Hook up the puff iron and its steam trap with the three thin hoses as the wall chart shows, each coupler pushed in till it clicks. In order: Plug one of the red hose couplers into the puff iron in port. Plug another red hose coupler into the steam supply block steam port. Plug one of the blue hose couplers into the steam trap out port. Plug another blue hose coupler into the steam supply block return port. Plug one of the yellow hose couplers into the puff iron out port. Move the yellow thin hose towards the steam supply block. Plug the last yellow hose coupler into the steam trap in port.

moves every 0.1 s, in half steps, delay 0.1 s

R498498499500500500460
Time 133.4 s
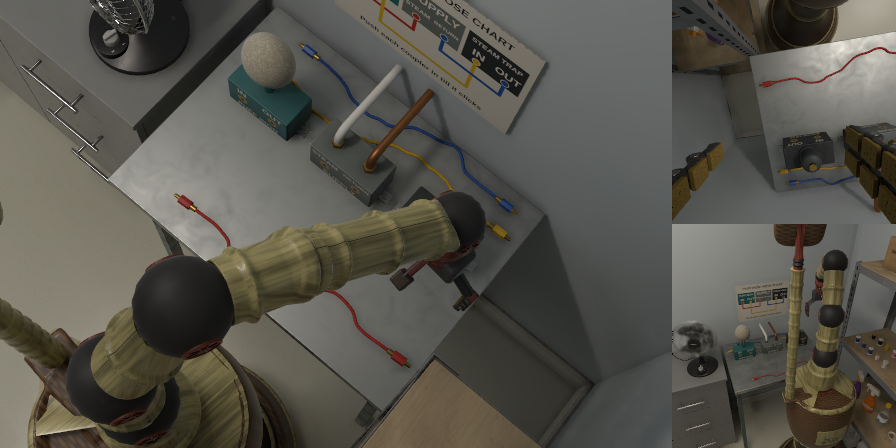C573 R557867345501600500432500573132e472750304

R492500502500500500460
R484504506500500500460
R468512515500498500500
R450524524500494500500
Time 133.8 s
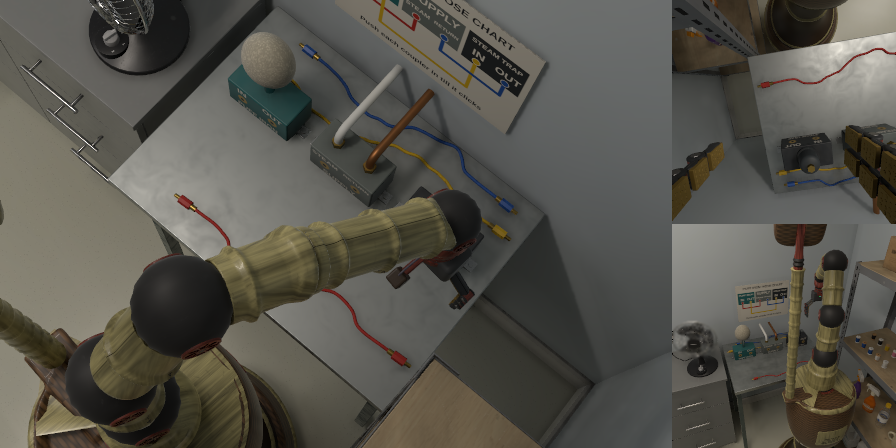C573 R553869346500600500431500573127e471750305

R429534534503484499460
R411544544503474499460
R399550550504462501460
R391554555506450502460
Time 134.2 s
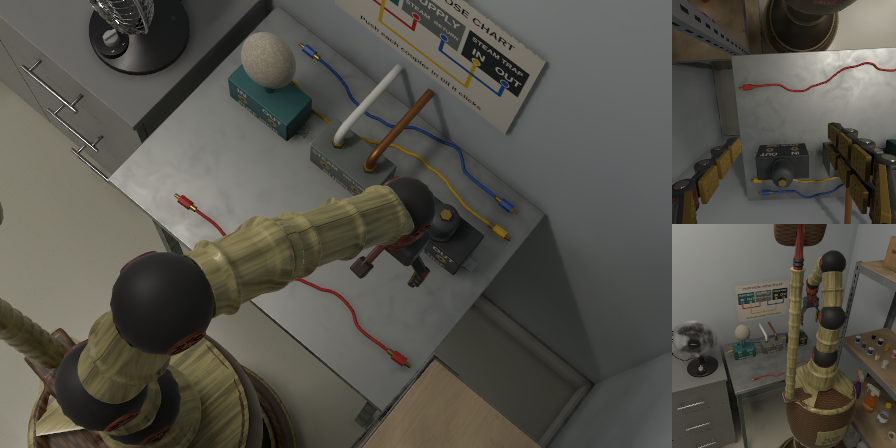C573 R536878356501600501419500559092e465750306

R391556555506444502460
R392556553506442502460
R394556554508442503466
R391556555508442503500
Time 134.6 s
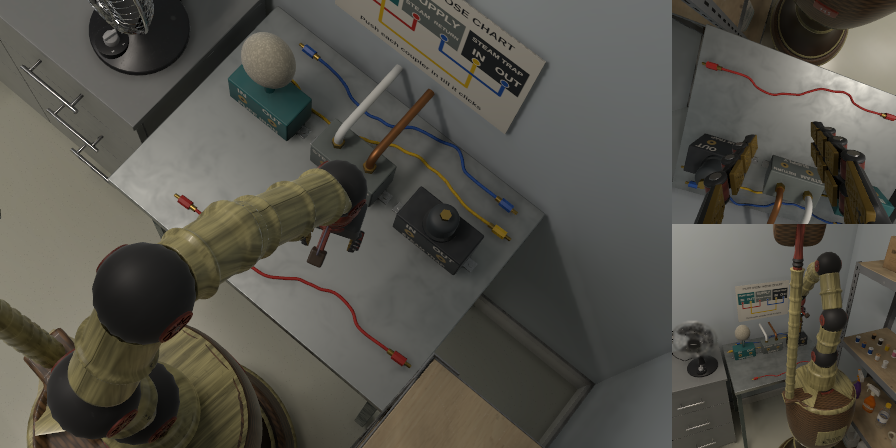C573 R513891368500600504402499521055e461751309

R391556555506442502500
R391554555508442503500
R392556553507442504500
R393556552507442504500
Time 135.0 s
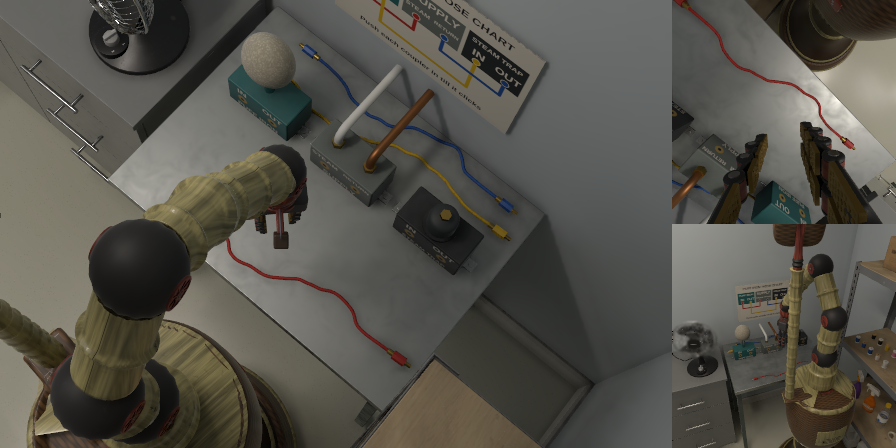C573 R490904381497600506402499479040e460754318

R392556553507442504500
R394556554508440503500
R395558553508444503500
R399560550505450503500
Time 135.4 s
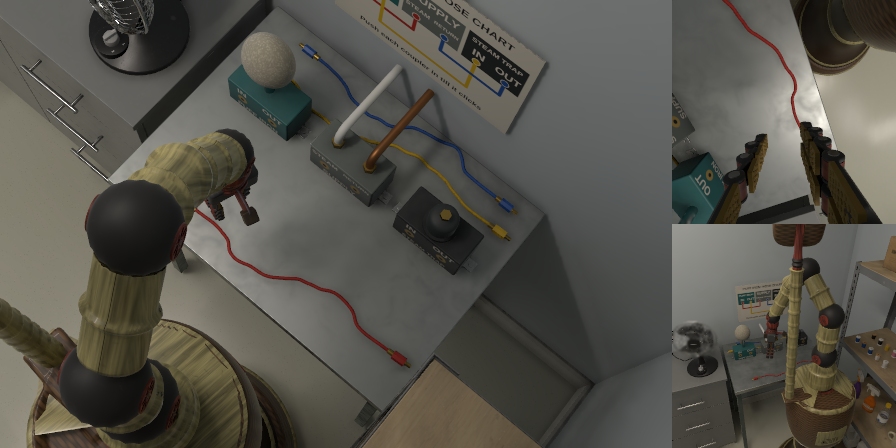C573 R467917393494600507420499440040e456761332

R413566543505460503500
R435572533505474503500
R459570518505486503500
R482560509503492502500
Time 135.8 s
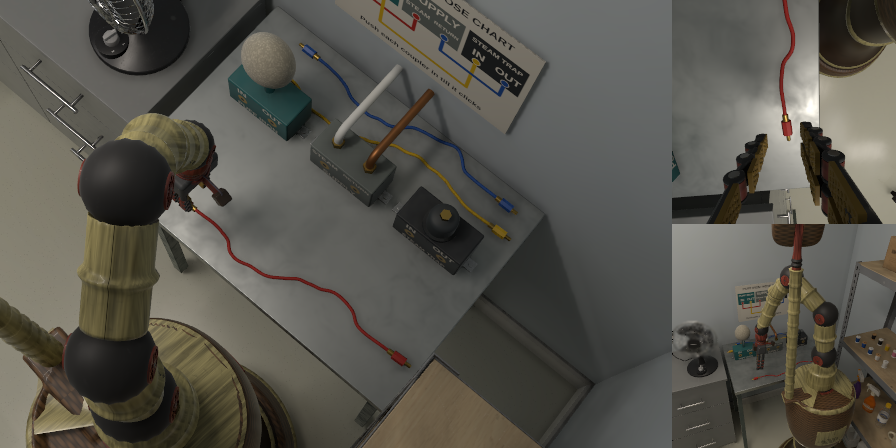C573 R453932401492599507434500425040e452771347

R494544501
R499528497
R501512498
hold
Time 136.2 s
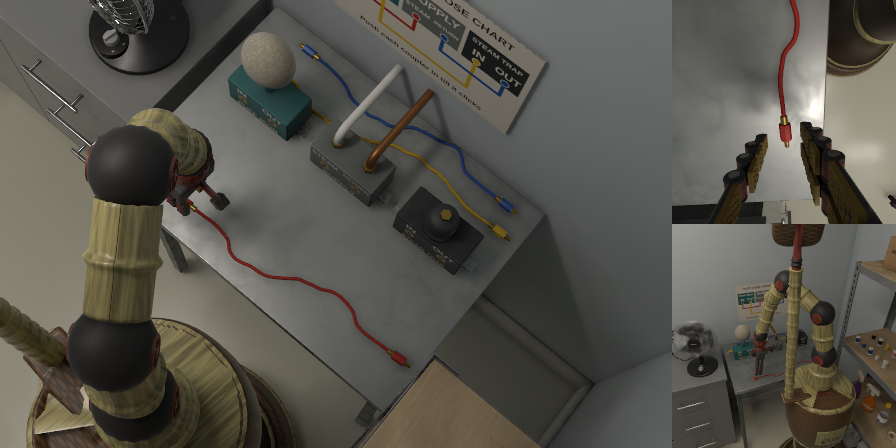C573 R452939401491599507435500424040e453776352

R499498497
R499498497
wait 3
R499494494
hold
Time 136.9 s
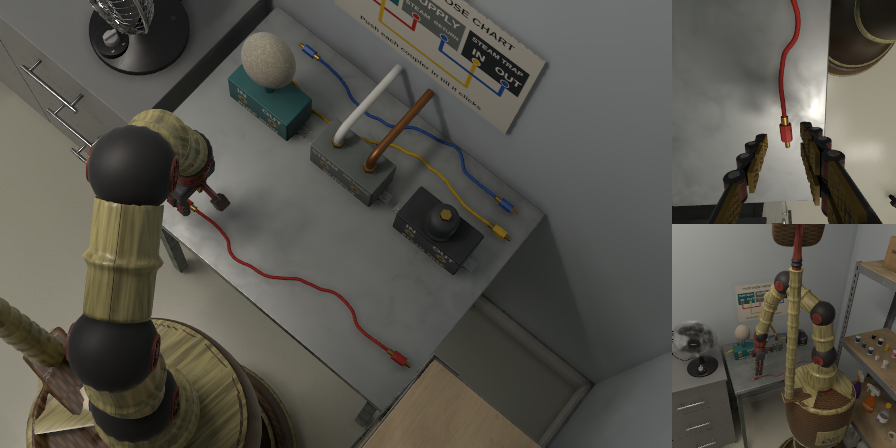C573 R452940401491599508435500424040e453776352

hold
hold
R499506497500498500500
R497518498500496500500
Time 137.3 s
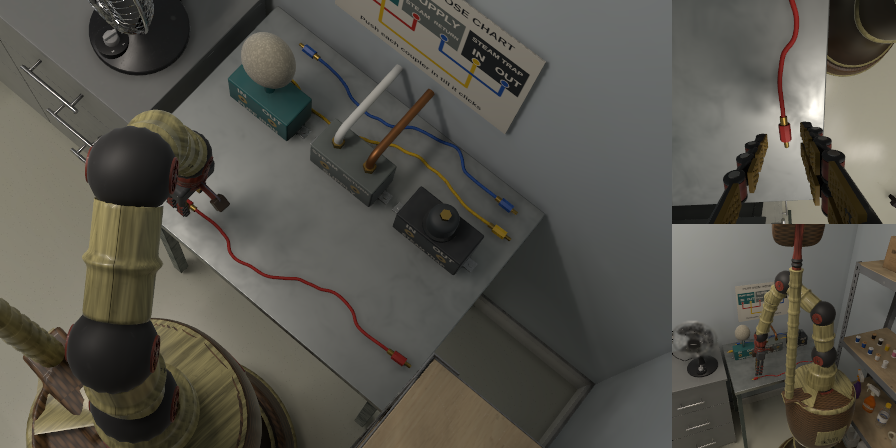C573 R452939401491599508435500424040e453776352

R495534497502492501500
R494544498502490501500
R497544498
R498534499
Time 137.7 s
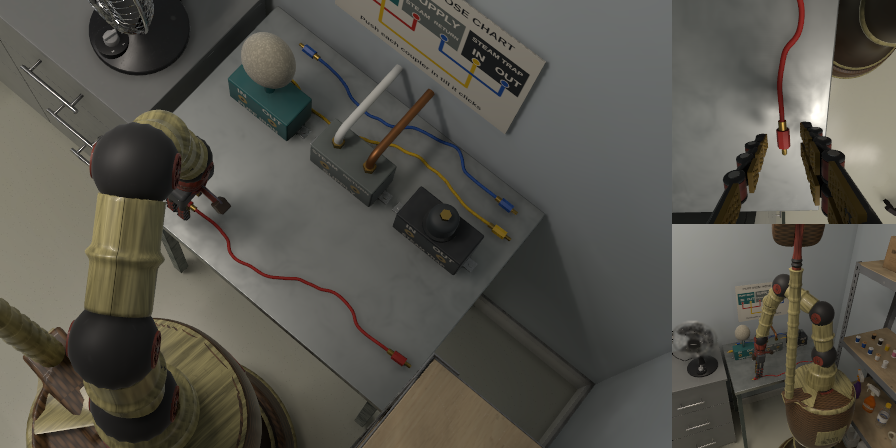C573 R451947401490599507439500421040e453782356

R499522497
R501514496
hold
hold
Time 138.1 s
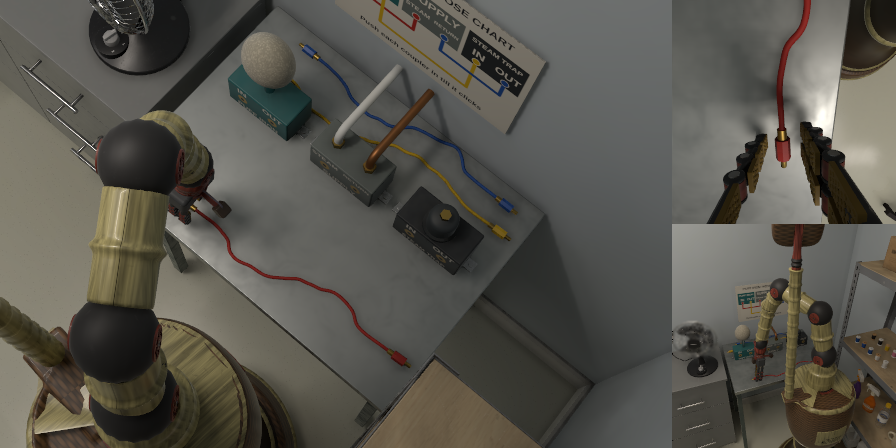C573 R451953401490599507440500420040e453787359

hold
R499498497500500500460
hold
hold
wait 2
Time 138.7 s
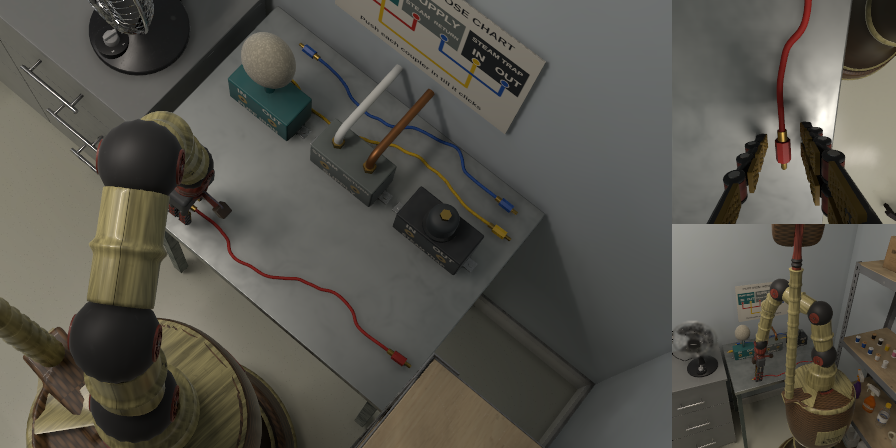C573 R451953401490599507440500420040e453787359

hold
hold
hold
hold
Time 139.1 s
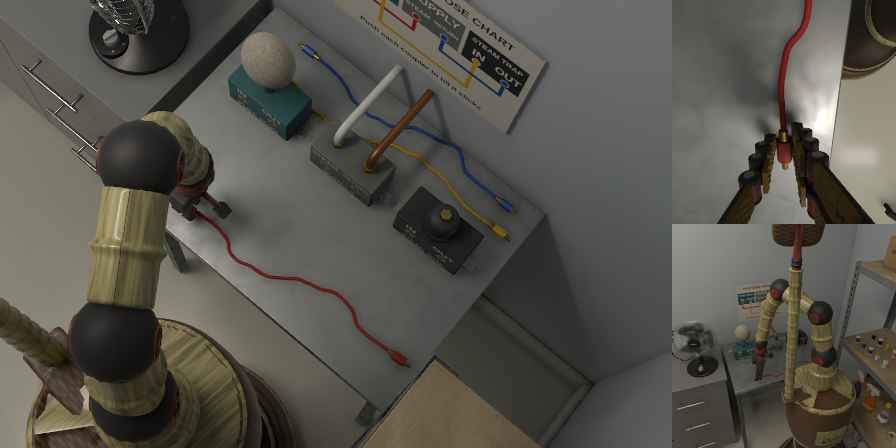C573 R451953401490599507440500420018e453787359

hold
hold
hold
R501486498
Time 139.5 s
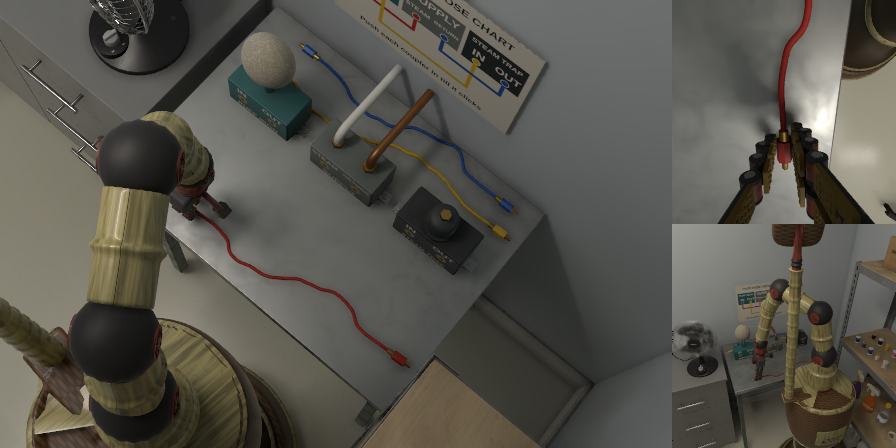C573 R451953401490599507440500420017e453787359

R501474498
R502456504501504498500
R502446511501512498500
R505448525501530496500
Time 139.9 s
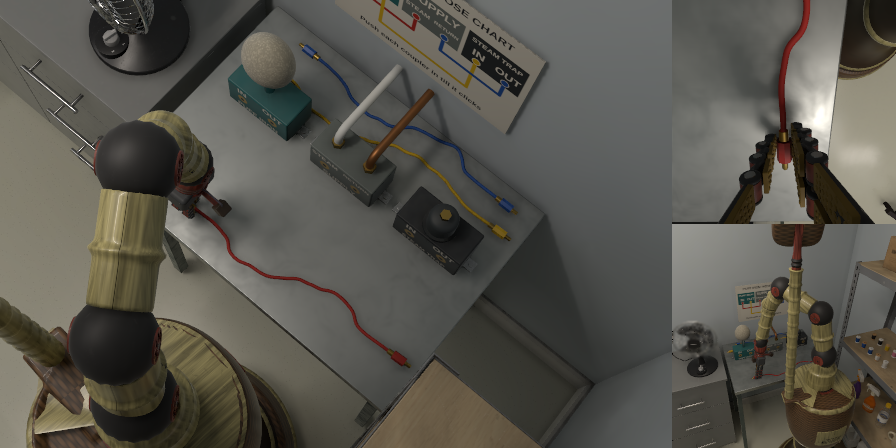C573 R451949402490599508439500421017e453783357

R510460536499546494500
R512476544500556493500
R512486544501558491500
R511492541501558491500
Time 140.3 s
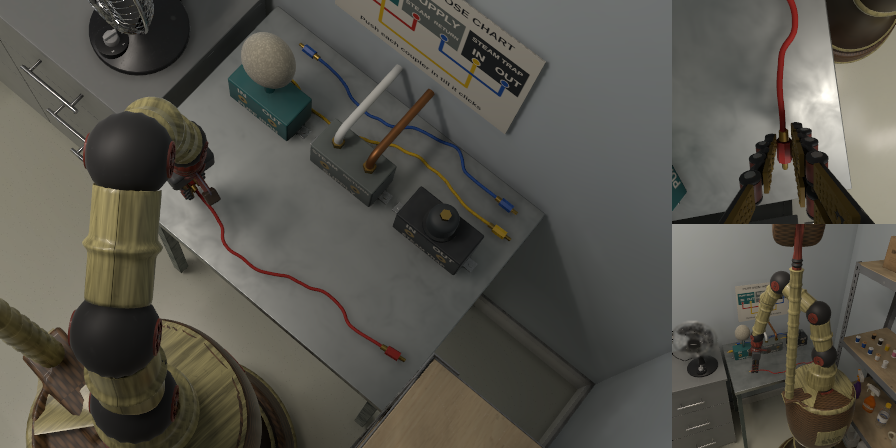C573 R453940409497599510418503442017e451777358

R513494542501560491500
R513498545501562491500e488524533
R514500548502566489500e484528535
R513502549502568489500
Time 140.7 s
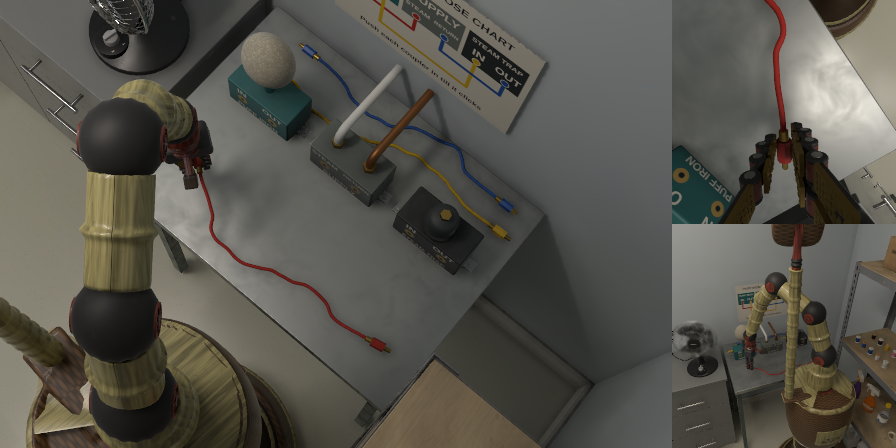C573 R456940420508599509401509488017e448780365

R514504548502566489500
R514502548504566491500
R517502547504566491500
R520504549503560492500
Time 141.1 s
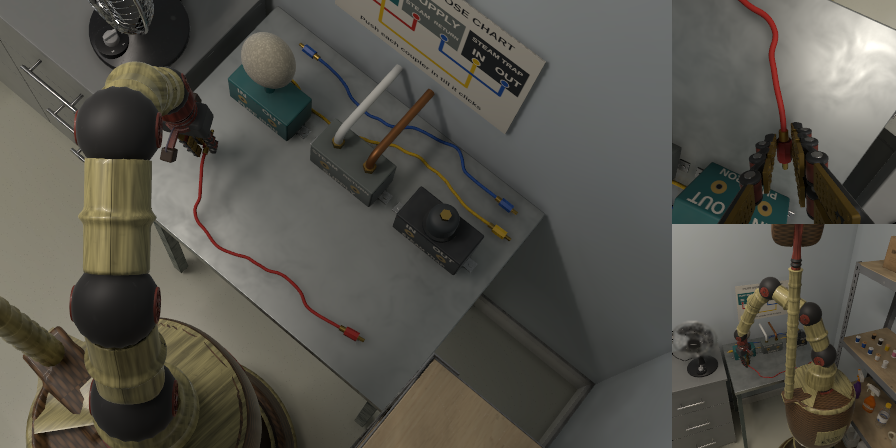C573 R459941431518598503408516536017e446787371

R525508555502548494500
R528508552501530496500
R524508540501514498500
R519504525
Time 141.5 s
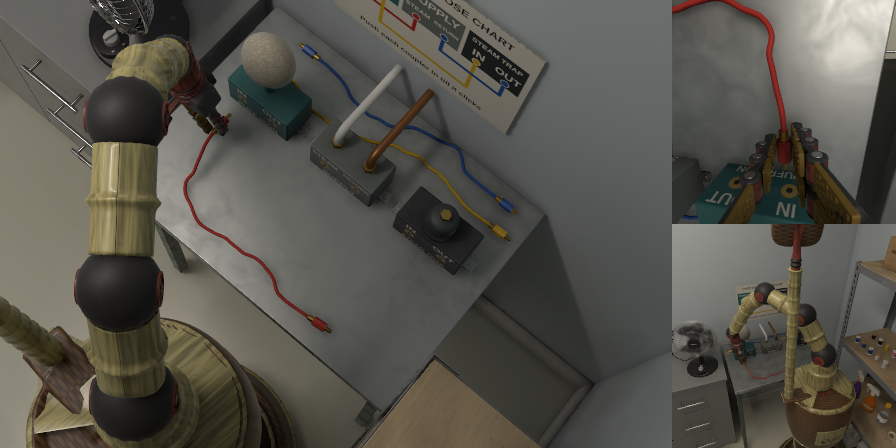C573 R465944443522597496424519562017e448796379

R513502513
R507498507
R503498502
hold
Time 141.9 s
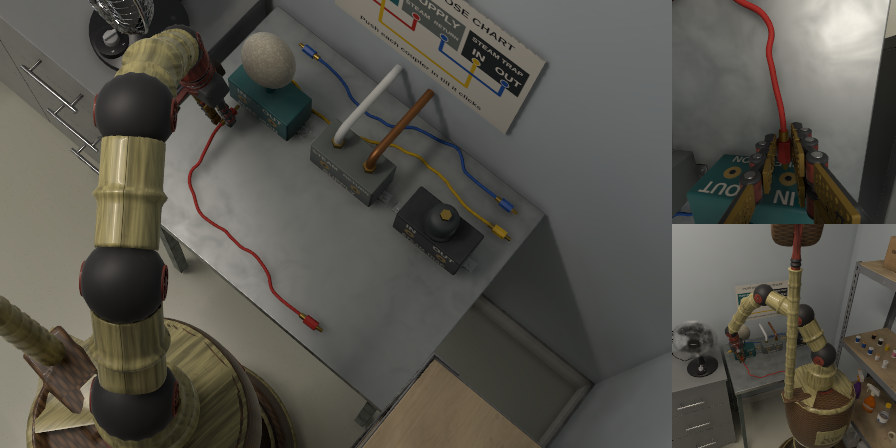C573 R467945446522598497424519563017e449797380

hold
hold
R504494505
R507494514501500498500
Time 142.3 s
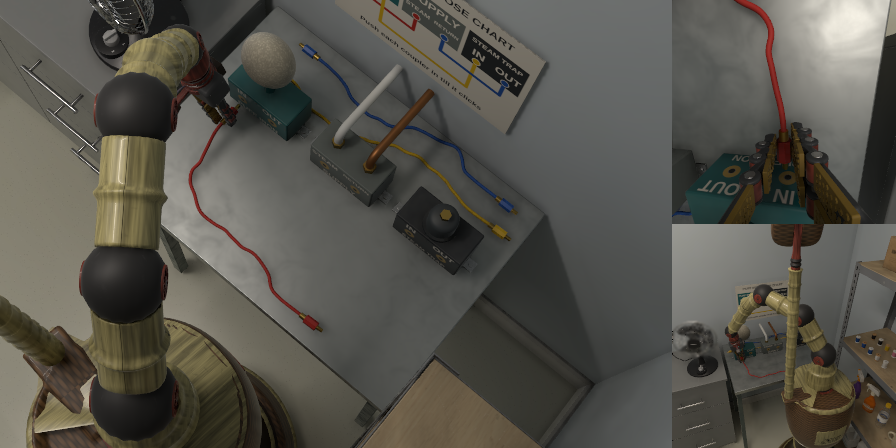C573 R467945446522598497424519563017e449798380

R509494516
R506496509
R505496503
hold
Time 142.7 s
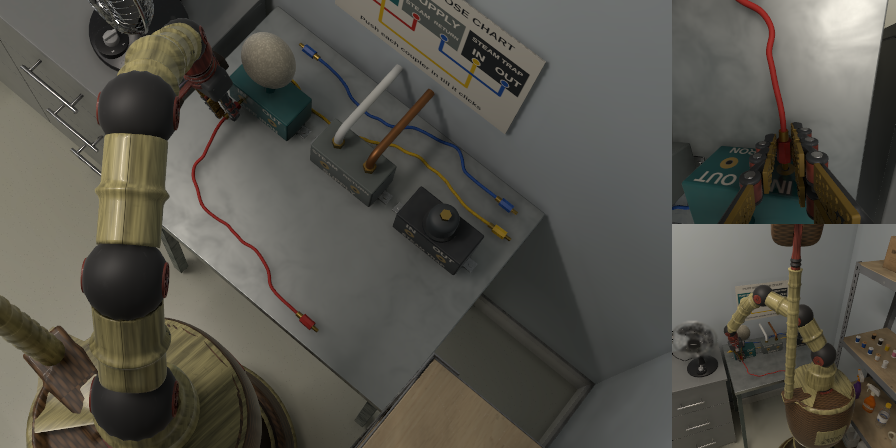C573 R469945449523597497424519563017e450799381

R503496499
hold
R501498498
R503498499
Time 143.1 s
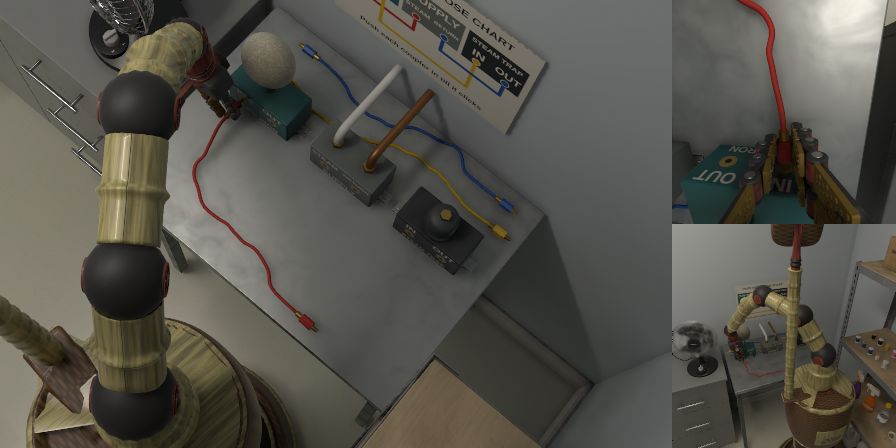C573 R469945450522597497424519563017e450799381

R504498501
R505498503
hold
hold
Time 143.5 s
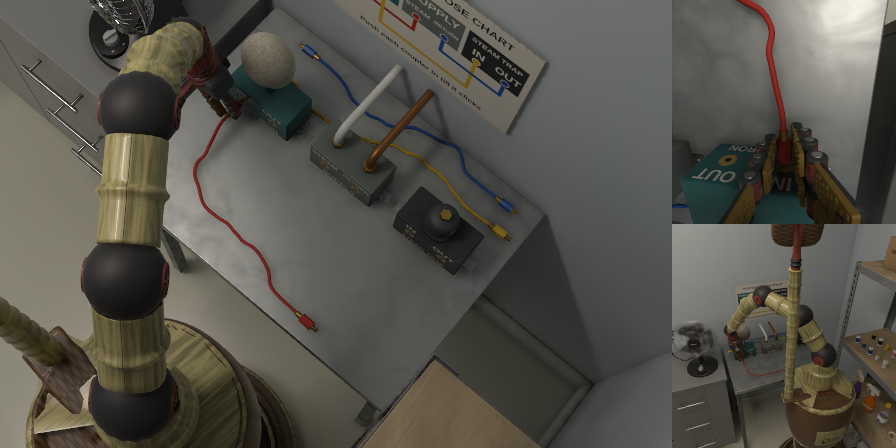C573 R469945450522597497424519563017e450800382

hold
R505496503
R509494508
R511494512
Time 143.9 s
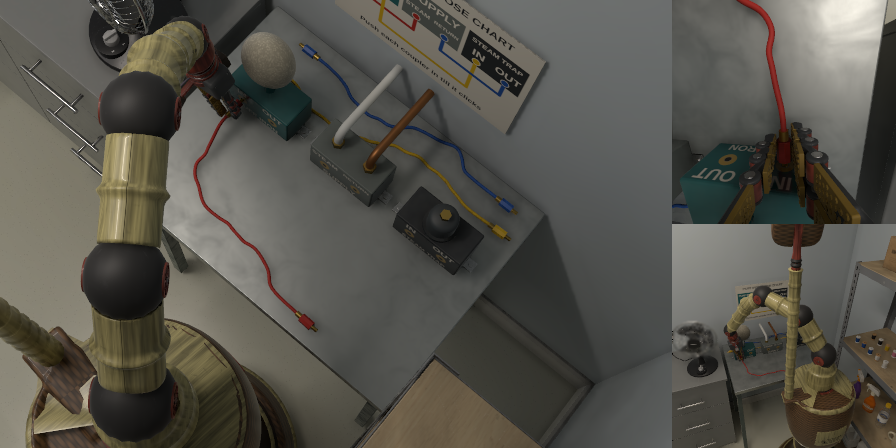C573 R470945451522597497424519563017e450800382

R509492511
R513492513
R515492517
R517490518
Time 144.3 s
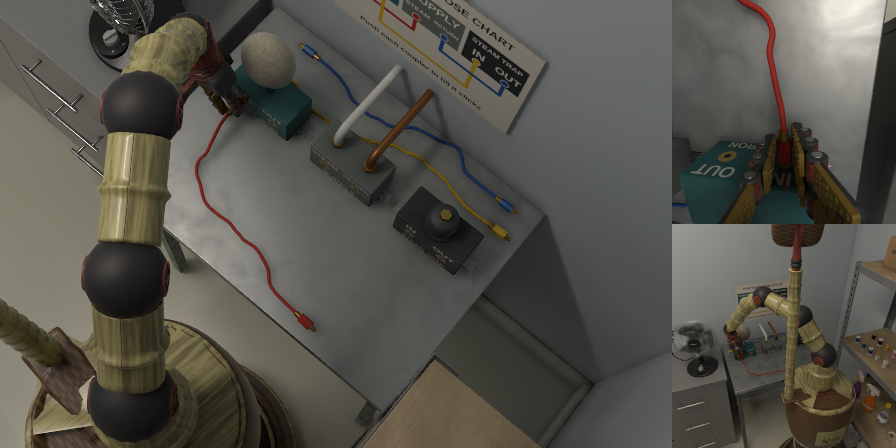C573 R471945452522598496424519562017e451801383

R513490516
R515490517
hold
R509492508
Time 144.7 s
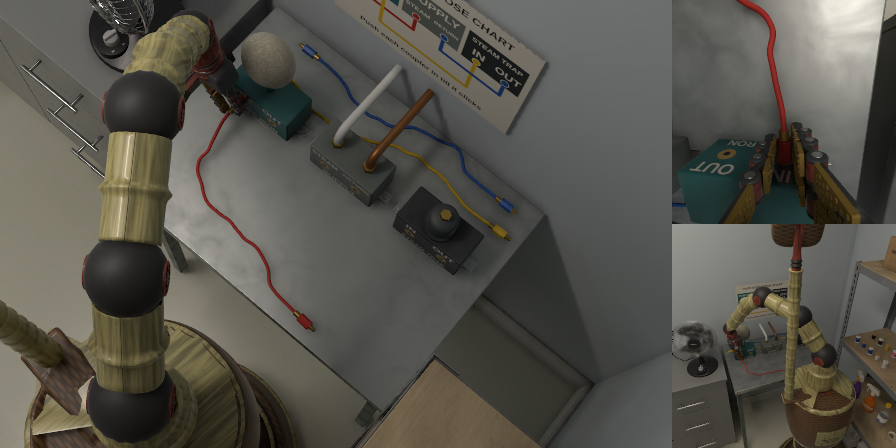C573 R471945452521598495424519562017e452802384

R500494500
R497494493
R495496489
hold
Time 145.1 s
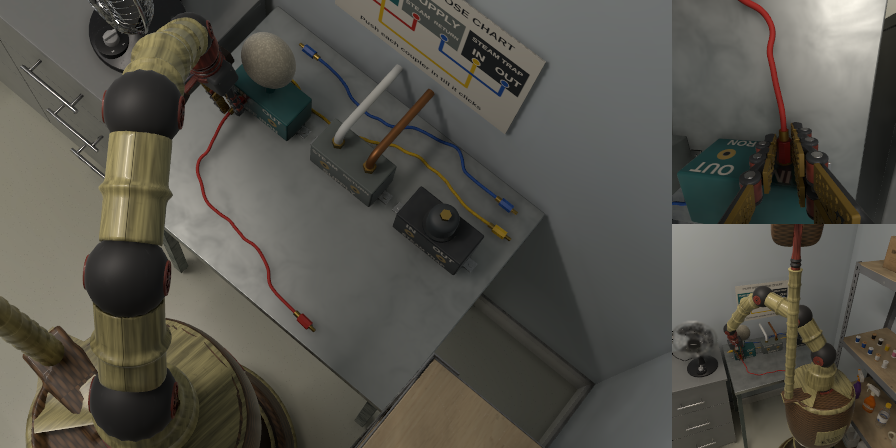C573 R471945452522597497424519563017e451800382

hold
R497494491498500499522
hold
hold
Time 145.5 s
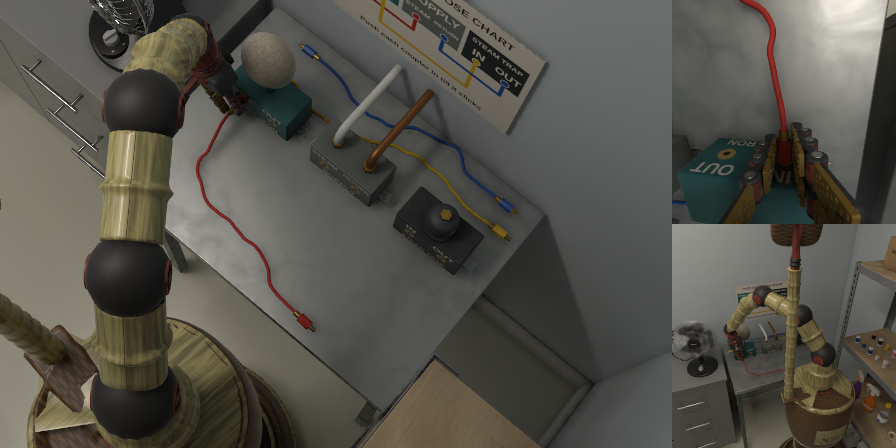C573 R471945452523597497424519562017e451800382

hold
hold
hold
hold
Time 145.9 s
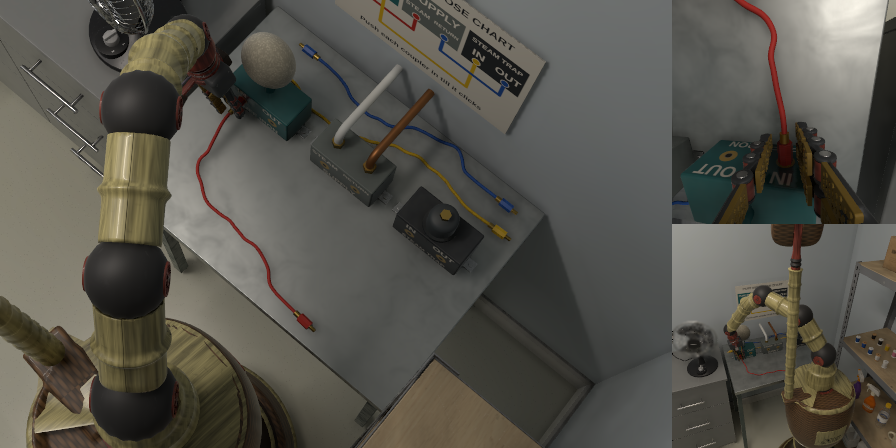C573 R470944451523597497424520562037e450800382

hold
hold
hold
hold
hold
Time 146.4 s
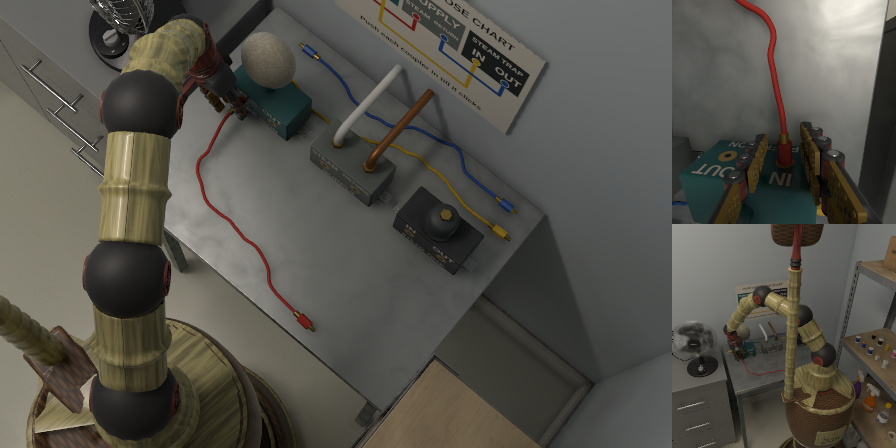C573 R470945451523597497424520562040e450800382

R493488493
R486476486
R474460478
R467452471
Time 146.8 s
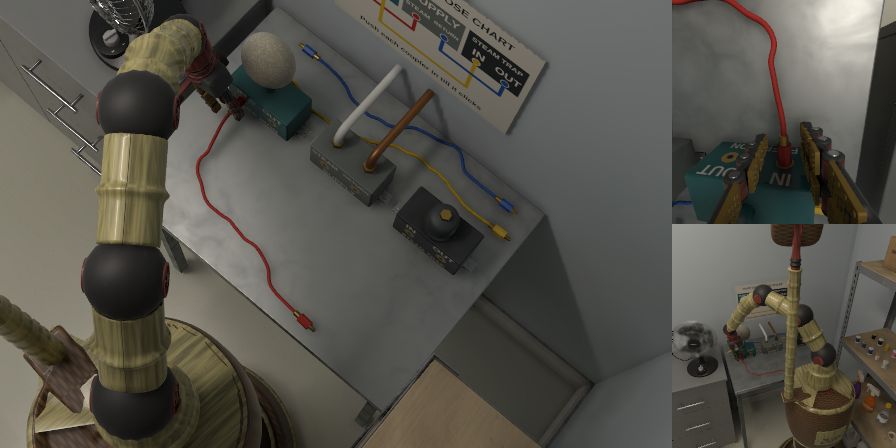C573 R467941449523597497424520562040e448796379

R465462467
R471482464500502500500
R491498453501508503500
R513506437501516503500
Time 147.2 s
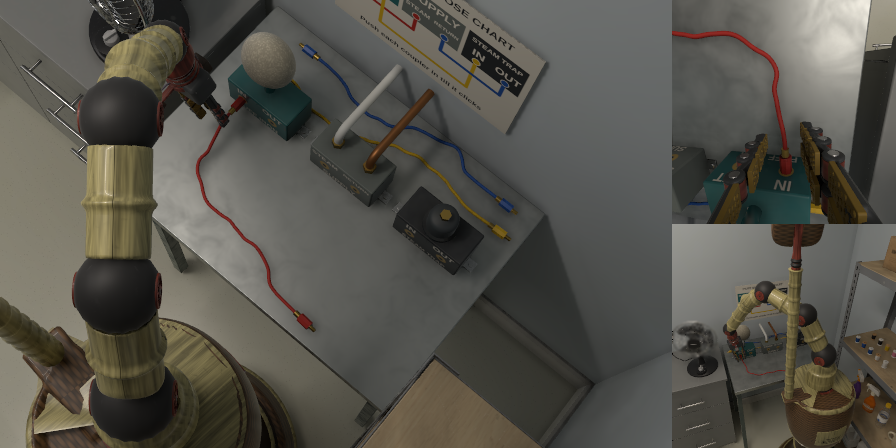C573 R462937441522597497426519564040e446790374

R536506413503530502500
R550502396507546504500
R558500385508560506500
R559500383507566504500
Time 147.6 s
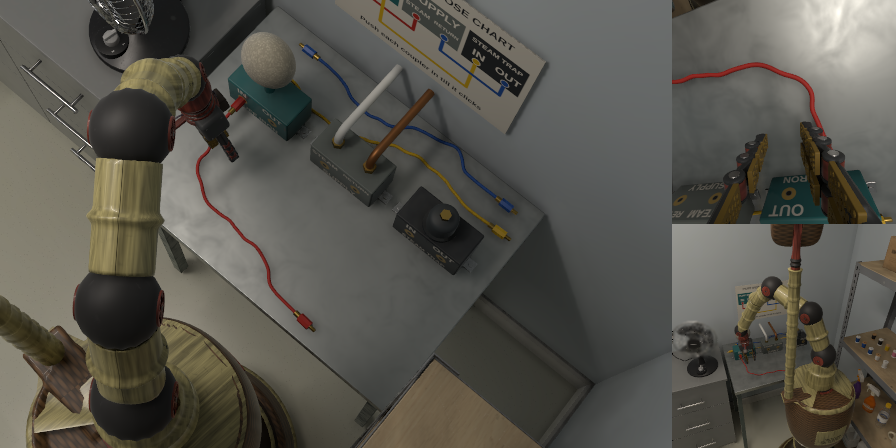C573 R471938421518598495449513585040e453783365

R559500386507570504500
R558500387508570506500
R559500386507570507500
R561498384506570506500
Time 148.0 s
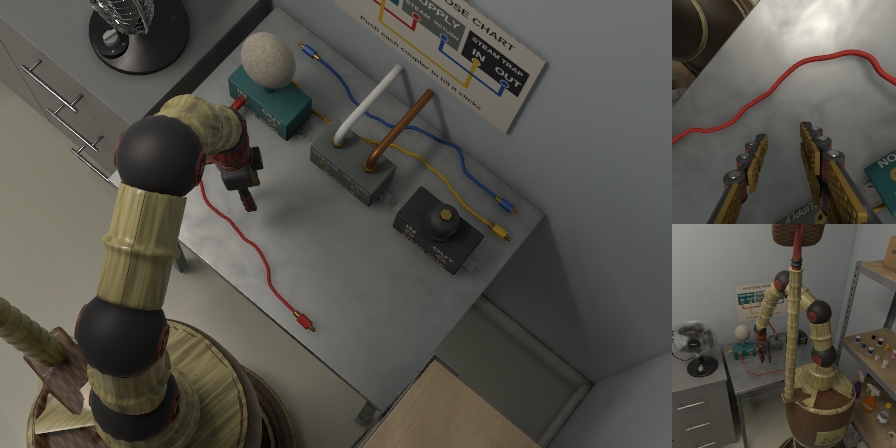C573 R484939397510599494497506600040e463778354

R559498386507570504500
R559500386507570504500
R559500386507568504500
R558500387507566504500
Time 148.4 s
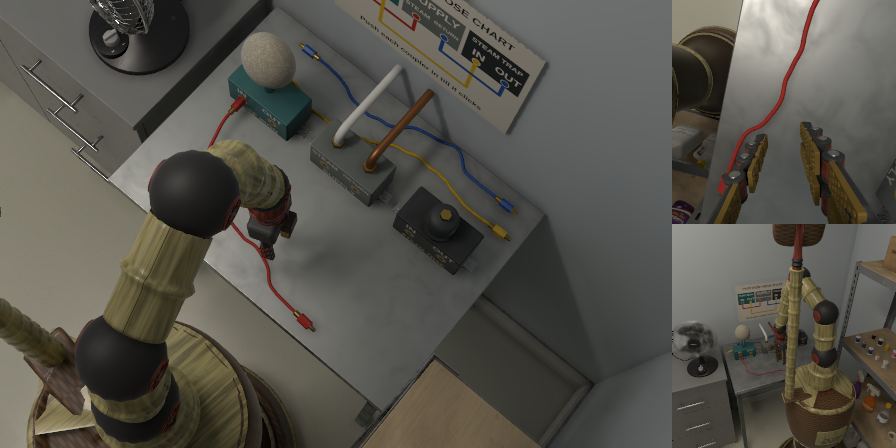C573 R495940375503600496542502591040e472775344

R556498395505552503500
R550500404503536502500
R542500420500520500500
R532500437498510499500
